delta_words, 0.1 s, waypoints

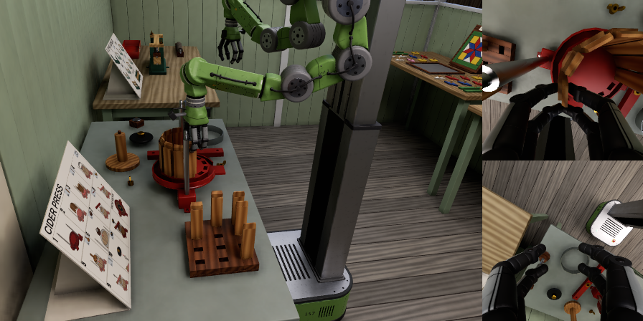R -28 434 1785, 0 100 0, 69 0 -72, 50, tips 18 -33 147, 18 33 147, -18 33 146, -18 -32 146. L -120 570 1117, 0 100 0, -44 0 90, 8, tips 19 12 147, 18 -12 146, -18 -4 145, -18 6 145. Base. Camera 765, 3 48 88, 100 -6 0

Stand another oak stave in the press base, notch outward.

R near 1 tipaway 0 open 1t500500500i500500500m500500500r500500500 L down 10 tipaway 0 close 8t500483493i500525487m500522487r500479488 B500499500
